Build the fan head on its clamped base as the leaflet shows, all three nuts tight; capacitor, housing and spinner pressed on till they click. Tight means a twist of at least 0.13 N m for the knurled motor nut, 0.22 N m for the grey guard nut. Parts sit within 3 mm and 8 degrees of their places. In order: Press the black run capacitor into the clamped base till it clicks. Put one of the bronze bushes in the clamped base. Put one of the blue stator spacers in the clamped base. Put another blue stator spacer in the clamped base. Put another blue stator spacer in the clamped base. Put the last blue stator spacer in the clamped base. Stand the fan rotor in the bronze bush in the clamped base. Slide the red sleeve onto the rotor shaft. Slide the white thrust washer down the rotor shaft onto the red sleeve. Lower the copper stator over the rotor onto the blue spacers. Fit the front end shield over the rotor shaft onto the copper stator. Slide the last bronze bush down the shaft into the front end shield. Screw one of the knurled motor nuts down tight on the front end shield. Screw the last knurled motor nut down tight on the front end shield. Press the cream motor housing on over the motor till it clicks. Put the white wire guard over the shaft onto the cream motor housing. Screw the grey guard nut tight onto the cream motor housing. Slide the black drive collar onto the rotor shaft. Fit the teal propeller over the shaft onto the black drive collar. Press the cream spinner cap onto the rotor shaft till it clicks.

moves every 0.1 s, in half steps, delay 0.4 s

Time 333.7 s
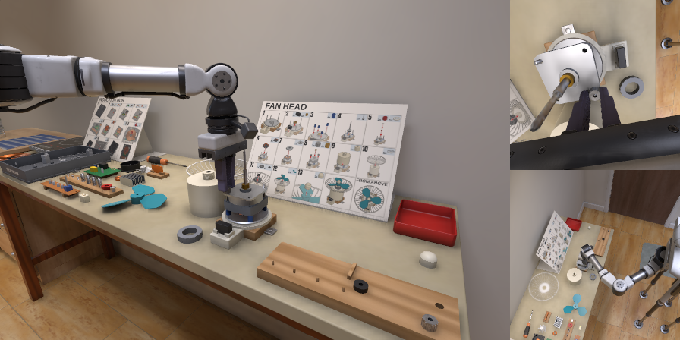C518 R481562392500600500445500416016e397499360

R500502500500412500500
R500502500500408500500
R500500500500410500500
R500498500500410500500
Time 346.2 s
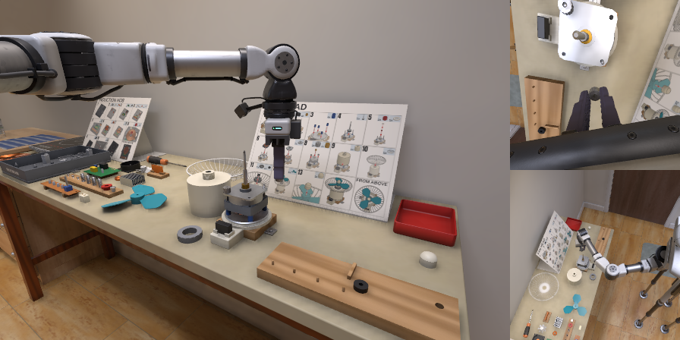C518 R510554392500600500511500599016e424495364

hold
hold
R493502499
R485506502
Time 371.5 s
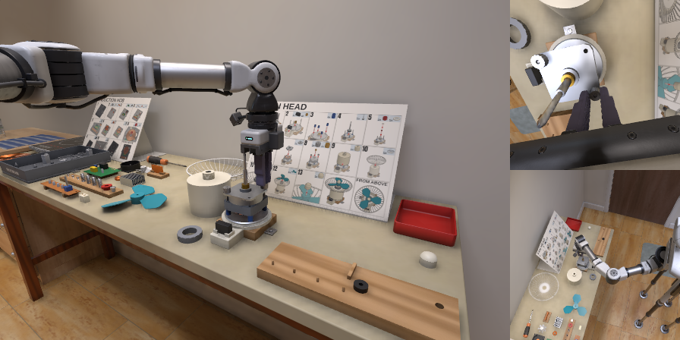C518 R502561397500600500558500581016e418499364

R497500499500606500500
R497500499498606501500
R496500497499606503500
R496500497499606503500
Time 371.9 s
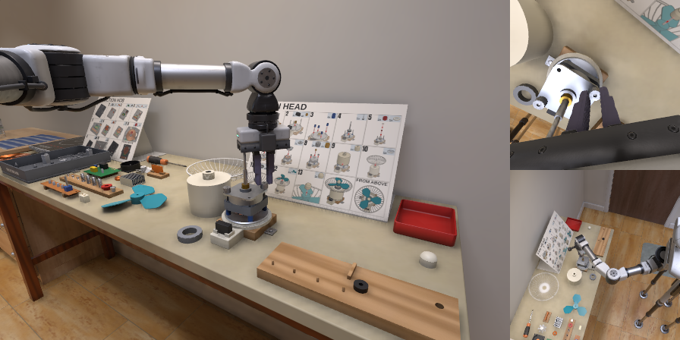C518 R502561397500600500599500517016e418499364

R497500499499606503500e500510500
R496500500499606503500
R496500500501606502500
R496500500501606502500
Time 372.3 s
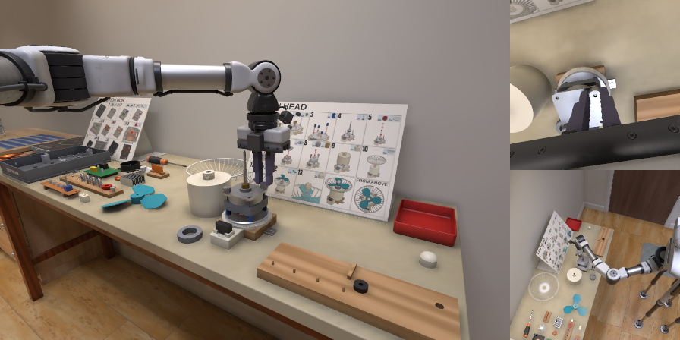C518 R502561397501600500582500442016e418500364

R496500500499606503500
R496500500499606503500
R496500500499604503500
R496500500501604502500
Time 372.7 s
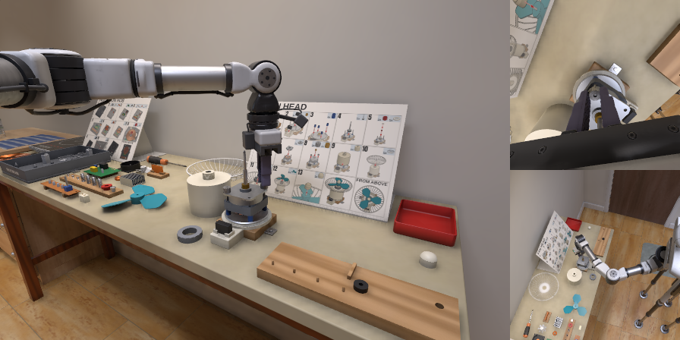C518 R502561397500600500517500401016e418501364

R496500500501606502500
R497500502501606502500e500504500
R497498502499606503500
R497498502499606503500
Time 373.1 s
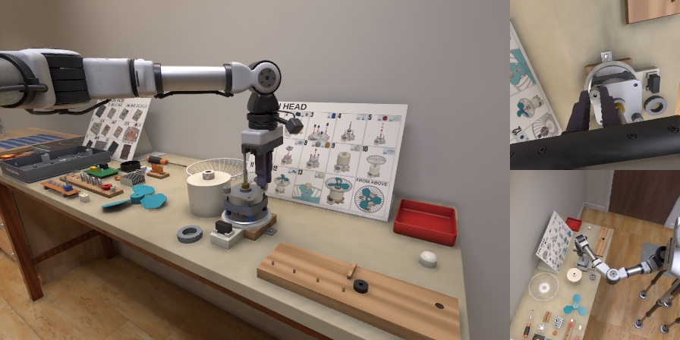C518 R502561397500600500443500418016e418501364

R497498502501606502500
R497498502501606502500
R497498502501606502500
R498498501501604502500
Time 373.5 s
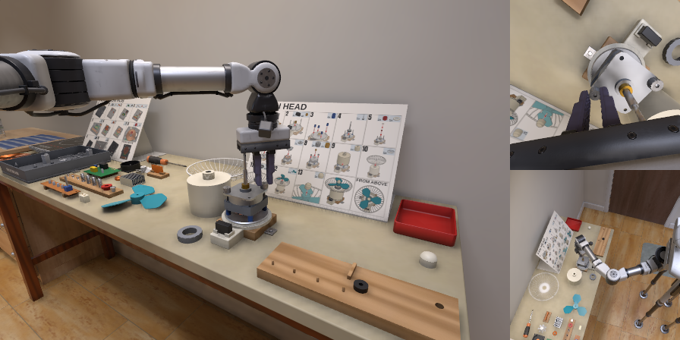C518 R502561397500600500402500482016e418501364

R498498501501598502510
R498498501500562500500
R498498501500524500500
hold
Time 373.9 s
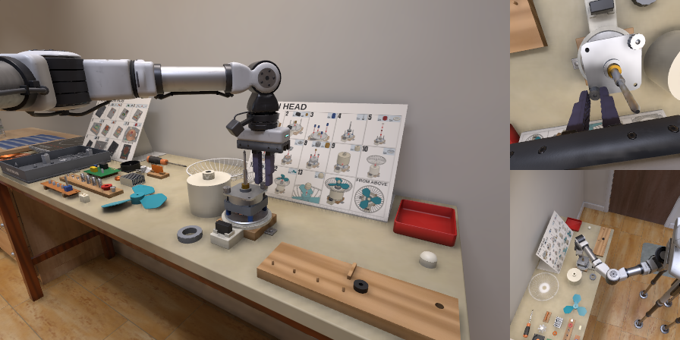C518 R502561397500600500418500557016e418501364

R500500500500492500500
R500502500500454500500
R500502500500412500500
R500500500500392500500e500504500
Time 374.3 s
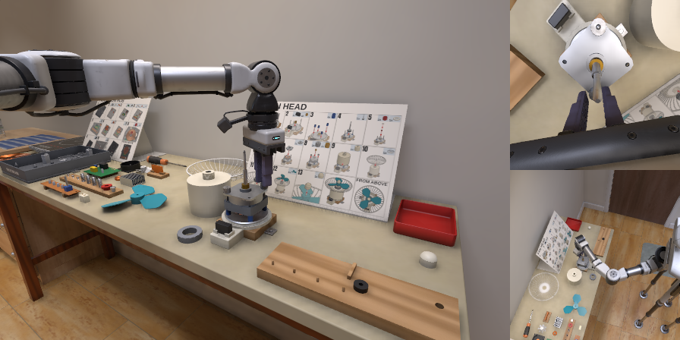C518 R502561397500600500453500588026e418501364

R500500500500388500500
R500500500500388500500
R500500500500388500500
R500500500500388500500
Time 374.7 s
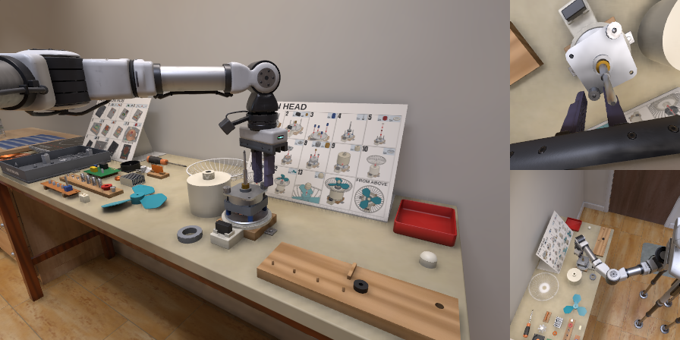C518 R502561397500600500427500568026e418501364

R500500500502388499500
R500500500502388499500
R500500500499388498500
R500500500499388498500e501508502
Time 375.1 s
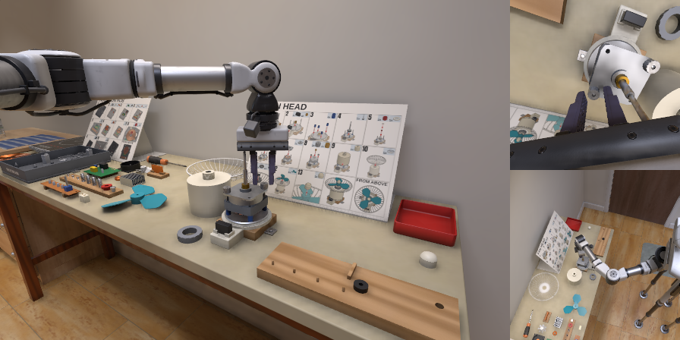C518 R502561397500600500400500493026e418501364

R500500500500388500500
R500500500500388500500
R500502500500388500500
R500498500502388499500
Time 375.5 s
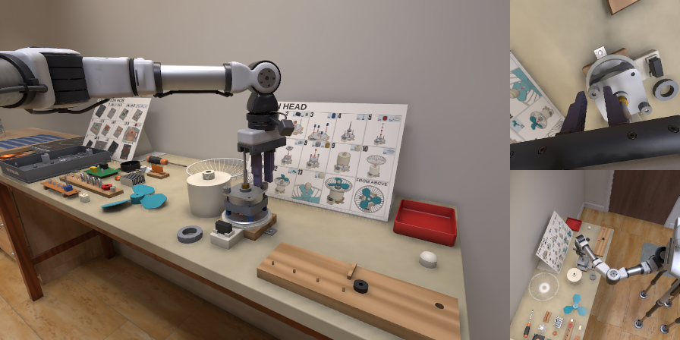C518 R502561397500600500438500422026e418500364

R500500500502388499500
R500500500499388498500
R500500500499396498500
R500502500500434500500
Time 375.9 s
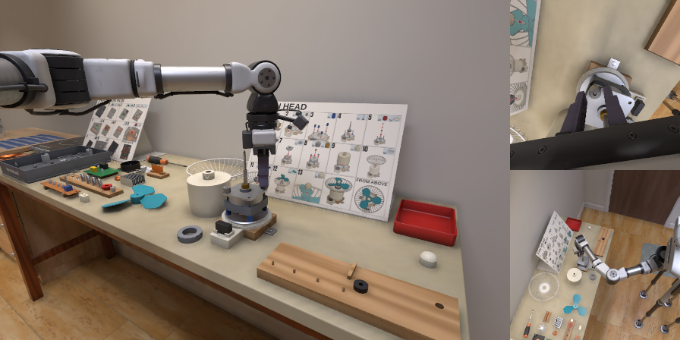C518 R502561397500600500516500401026e418501364

R500506500
R500504500500496500500
R500502500
hold
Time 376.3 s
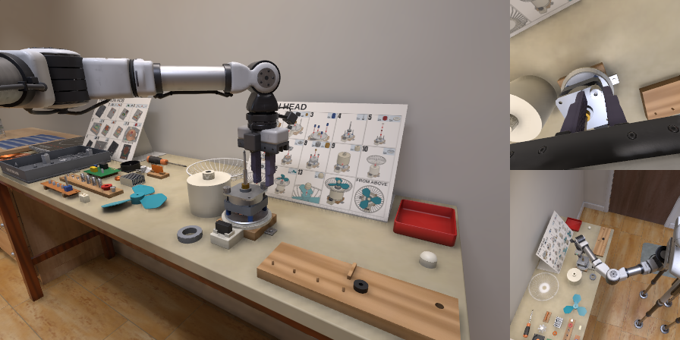C518 R502561397500600500582500443026e418501364

R500500500500502500474
hold
hold
hold
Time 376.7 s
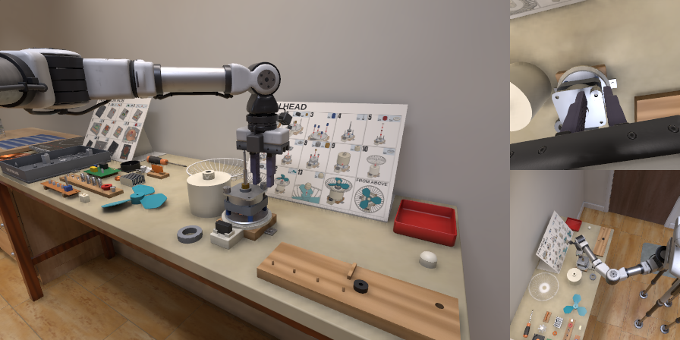C518 R502562397500600500588500452026e418501364

R498500501500506500500
R498500501500536500500
R498500501500570500500
R498500501501588502500
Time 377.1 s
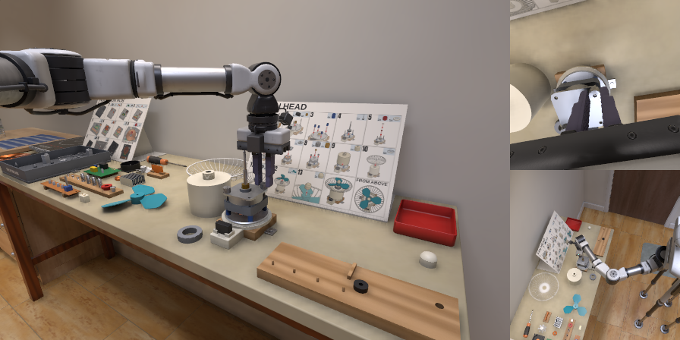C518 R502562397500600500587500452017e418501364

R498500501501592502500
R498500501500590500500
R498500501500590500500
R498500501501590502500
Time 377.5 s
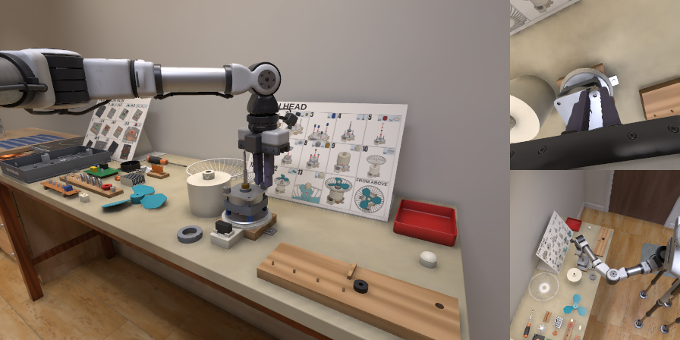C518 R502562397500600500572500431016e418501364

R498500501501592502500e499506498
R498500501501592502500
R498500501501584502510
R497500499500554500500
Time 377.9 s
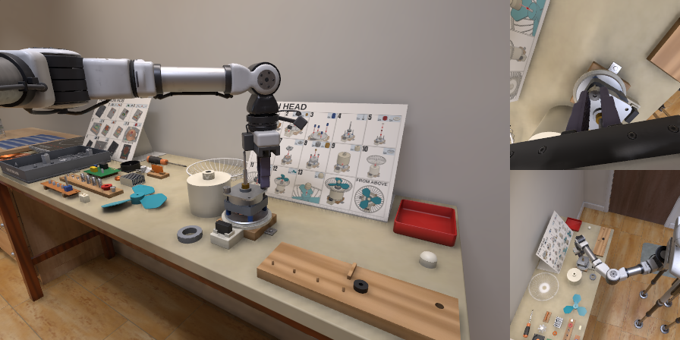C518 R502562397500600500514500401016e418501364

hold
hold
hold
hold
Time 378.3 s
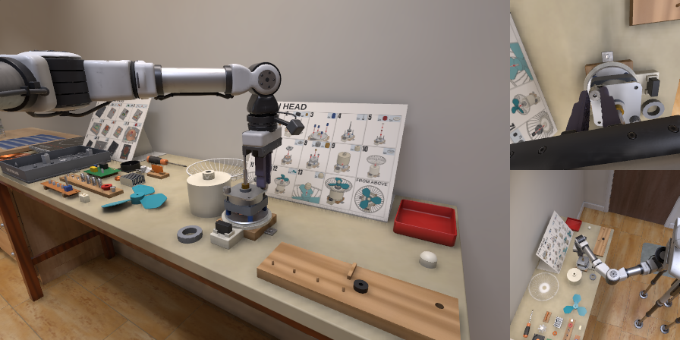C518 R502562397500600500451500413016e418501364

R503500501500494500500
R503500501500462500500
R500500500500428500500
R500500500500412500500
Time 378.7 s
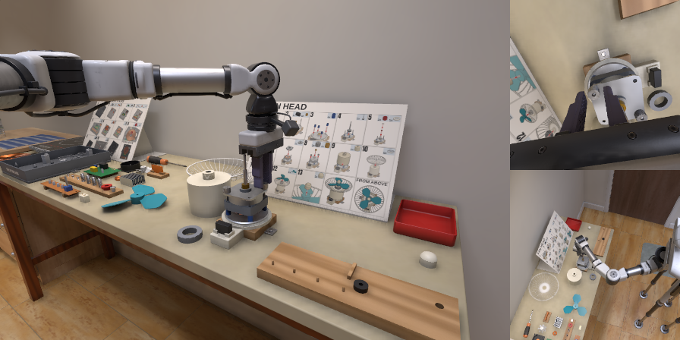C518 R501562397500600500443500418026e418502364

R500500500500410500500
R500500500500410500500
R500500500500410500500
R500500500500410500500
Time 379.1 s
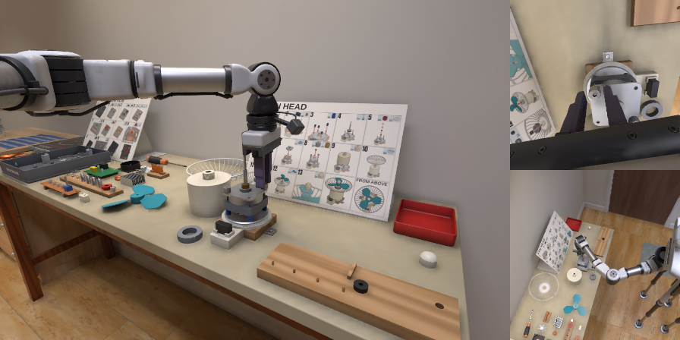C518 R502562397500600500467500406026e418501364

R500500500502410499500e498506501
R500500500502410499500
R499500498500414500500
R500502500500446500500
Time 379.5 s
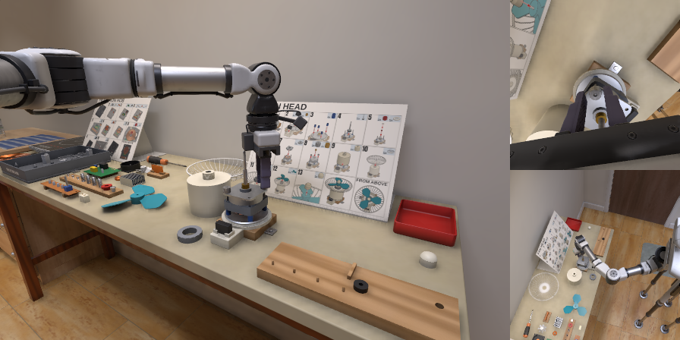C518 R502562397500600500532500405026e418500364

R501500502500480500500
R500500500
R500498500500500500473
R500500500
